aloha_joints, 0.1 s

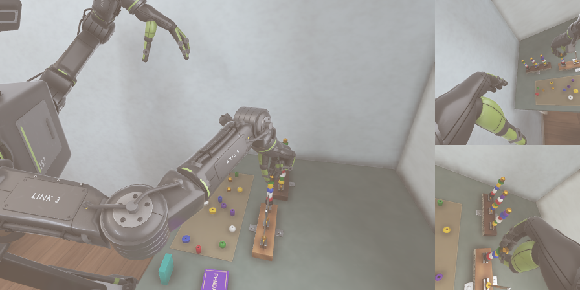R joints 78 24 -64 66 65 -68 9, 658 -111 141, 0 0 -100, 87 48 0, 7, tips 15 36 124, 24 57 125, 7 60 125, -10 40 61, -21 40 55. L joints 137 39 -89 101 -81 96 -118, 425 141 438, 0 0 -100, -100 0 0, 96, tips 15 12 123, 21 -106 124, 4 -106 125, -13 -107 122, -28 -104 102. Torso joints 371. Base. Camera 393 -632 544, 19 86 -47, 97 -24 -4
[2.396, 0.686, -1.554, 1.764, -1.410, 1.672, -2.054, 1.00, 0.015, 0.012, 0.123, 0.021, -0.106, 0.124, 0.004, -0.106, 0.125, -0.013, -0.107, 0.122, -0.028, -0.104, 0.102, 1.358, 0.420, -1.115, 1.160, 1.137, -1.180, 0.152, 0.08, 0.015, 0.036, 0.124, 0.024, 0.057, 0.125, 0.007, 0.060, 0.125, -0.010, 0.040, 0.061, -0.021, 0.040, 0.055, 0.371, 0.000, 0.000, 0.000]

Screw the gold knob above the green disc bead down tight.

[2.395, 0.686, -1.554, 1.764, -1.410, 1.672, -2.053, 1.00, 0.015, 0.012, 0.123, 0.021, -0.106, 0.124, 0.004, -0.106, 0.125, -0.013, -0.107, 0.122, -0.028, -0.104, 0.102, 1.363, 0.416, -1.143, 1.216, 1.005, -1.224, 0.418, 0.00, 0.017, 0.052, 0.118, 0.023, 0.050, 0.122, 0.006, 0.051, 0.122, -0.010, 0.041, 0.058, -0.021, 0.040, 0.053, 0.371, 0.000, 0.000, 0.000]
